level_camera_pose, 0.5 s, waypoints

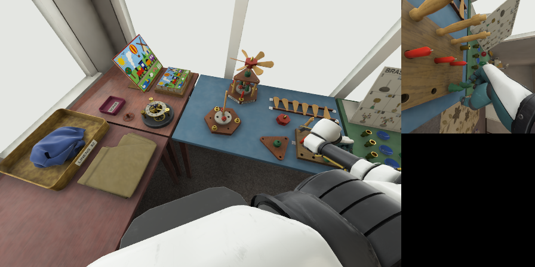R 620 653 312, 32 82 -48, 83 0 56, 21, tips 15 22 125, 15 72 125, 7 44 75, -10 40 66, -21 39 60. Base. Camera 732, 0 83 55, 100 0 0
R655663328532582452583500556021t500500500i500500500m500500500r500500500l500500500 B500500500

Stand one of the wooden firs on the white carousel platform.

R655669328533582452582500557021i500501500m500500499r500500499l501500500 B499500500
